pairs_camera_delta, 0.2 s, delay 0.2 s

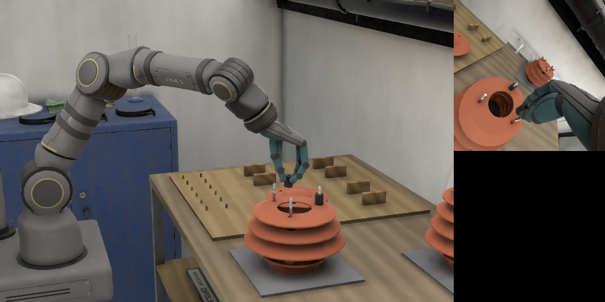R 114 46 1335, 1 96 28, 99 -4 10, 7, tips 12 31 105, 17 55 107, 3 48 106. Base. Camera 628, -1 -96 -28

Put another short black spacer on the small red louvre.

position x=+6 y=+13 z=-16 rotation rx=+0.0 ry=+0.1 rz=-0.2 grip=-7 thumb thumb_x=+1 thumb_y=+7 thumb_z=-2 index index_x=+0 index_y=-6 index_z=-1 middle middle_x=+0 middle_y=-2 middle_z=-1
